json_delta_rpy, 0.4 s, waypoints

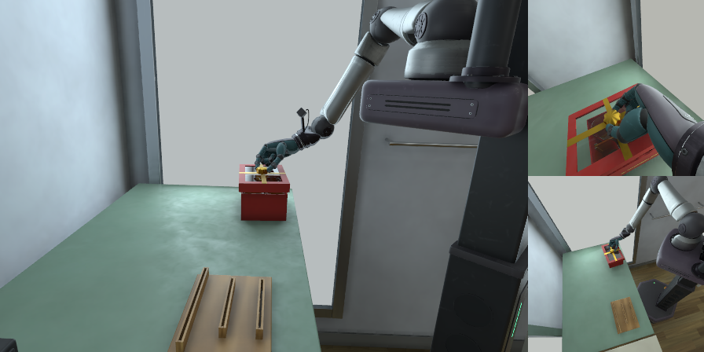R 530 51 947, -15 75 -65, 98 20 0, 17, tips 15 24 124, 16 67 125, 7 45 63, -11 43 56, -22 42 51. Base. Camera -215 745 1210, 70 -66 -28, -68 -74 3

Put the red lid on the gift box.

{"arm": {"position": {"x": 15.3, "y": -17.5, "z": -4.9}, "rotation": {"roll": 0.0, "pitch": 0.0, "yaw": 0.4}, "grip": 0.02, "thumb": {"thumb_x": 1.5, "thumb_y": 16.8, "thumb_z": -4.1}, "index": {"index_x": 1.7, "index_y": -16.4, "index_z": -5.1}, "middle": {"middle_x": 0.0, "middle_y": 0.0, "middle_z": -0.1}, "ring": {"ring_x": 0.3, "ring_y": -0.1, "ring_z": 0.1}, "little": {"little_x": 0.4, "little_y": 0.0, "little_z": 0.0}}, "base": {"forward": -0.1, "left": 0.0, "turn_left": 0.0}}
